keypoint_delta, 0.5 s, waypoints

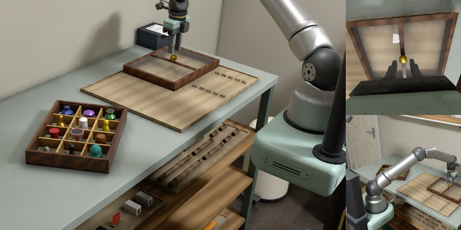R 67 741 1905, 0 100 0, 56 1 83, 35. Camera 834, 4 47 88, 100 -8 0

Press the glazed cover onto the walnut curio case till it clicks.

R499540498500501502501499502
